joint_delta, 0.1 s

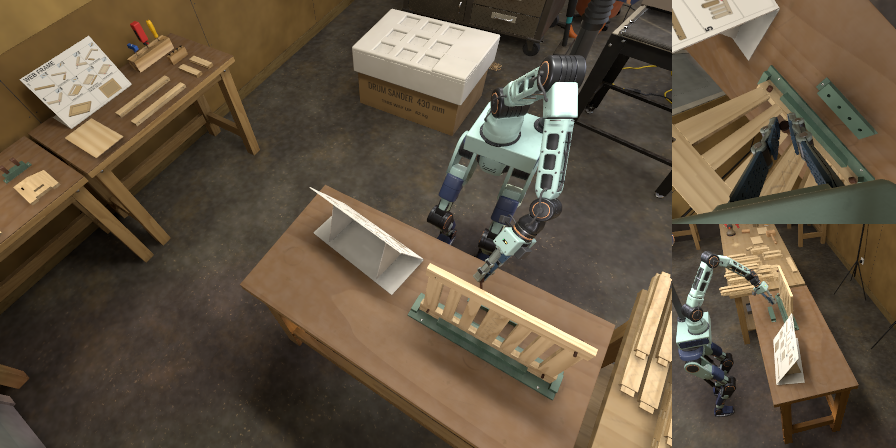R joints -36 34 -7 102 -48 33 12, 600 187 206, 51 -24 -83, -69 46 -56, 17. Torso joints 364. Base. Camera 1233 221 1353, -40 -39 -83, -57 81 -11

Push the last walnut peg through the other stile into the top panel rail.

R507455471540507438579483 B500500500
